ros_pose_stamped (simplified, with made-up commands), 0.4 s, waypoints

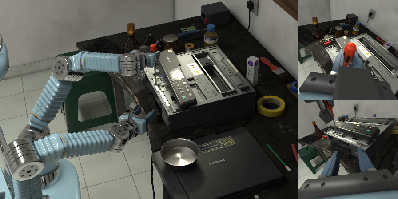R 512 3 163, 57 79 -24, 81 -59 0, 48. L 591 209 276, 51 77 -39, 83 -55 -1, 24. Camera 339 -1365 1298, 11 78 -62, 98 -19 -7
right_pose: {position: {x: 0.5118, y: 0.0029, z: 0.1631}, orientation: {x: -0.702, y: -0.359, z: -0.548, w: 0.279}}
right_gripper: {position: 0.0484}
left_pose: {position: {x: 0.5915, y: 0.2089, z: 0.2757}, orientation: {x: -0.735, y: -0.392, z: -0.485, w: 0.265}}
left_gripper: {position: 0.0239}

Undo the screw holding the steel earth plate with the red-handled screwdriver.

right_pose: {position: {x: 0.5108, y: 0.0035, z: 0.1640}, orientation: {x: -0.701, y: -0.360, z: -0.548, w: 0.279}}
left_pose: {position: {x: 0.5907, y: 0.2125, z: 0.2853}, orientation: {x: -0.824, y: -0.133, z: -0.543, w: 0.091}}
left_gripper: {position: 0.0003}
